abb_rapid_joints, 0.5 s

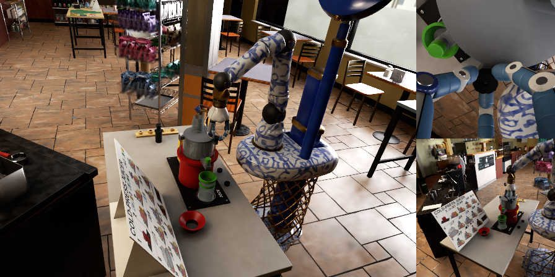R joints -3 0 9 123 0 57 165, 381 67 271, 0 0 -100, -89 -45 0, 19, tips 0 -17 145, 16 7 146, -16 10 146. Torso joints 490. Base. Camera 834 1052 878, -34 -80 -50, -94 34 9
MoveAbsJ [-2.8,-0.1,8.9,122.9,0.1,57.1,164.7], vmax, fine, tool0;
g_MoveTo 19.2;
Set_thumb [0.0,-17.1,145.2];
Set_index [15.5,7.5,145.7];
Set_middle [-15.6,9.7,146.2];
Set_torso [490.2];
Set_base [0.0,0.0,0.0];

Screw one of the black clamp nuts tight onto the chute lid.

MoveAbsJ [-3.0,-0.4,8.8,122.8,0.2,57.5,135.3], vmax, fine, tool0;
g_MoveTo 23.2;
Set_thumb [0.0,-19.8,145.4];
Set_index [17.6,8.9,145.8];
Set_middle [-17.1,10.1,146.4];
Set_base [0.1,-0.1,0.0];
